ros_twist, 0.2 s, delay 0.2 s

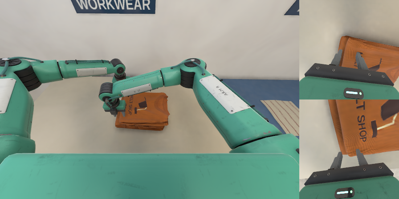R 429 189 124, 0 -1 -100, 1 -100 1, 45. L 622 184 127, 1 0 -100, 1 -100 0, 45. Base. Head 0 53. Camera 130 3 676, 60 0 -80, 0 -100 0

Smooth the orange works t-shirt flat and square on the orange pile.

right_twist: {linear: {x: 0.001, y: -0.063, z: -0.001}, angular: {x: 0.00, y: 0.00, z: 0.00}}
right_gripper: {position: 0.045}
left_twist: {linear: {x: 0.002, y: -0.066, z: 0.002}, angular: {x: 0.00, y: 0.00, z: 0.00}}
left_gripper: {position: 0.045}
cmd_vel: {linear: {x: 0.001, y: 0.072}, angular: {z: 0.00}}
head: {pan: 0.00, tilt: 0.00}
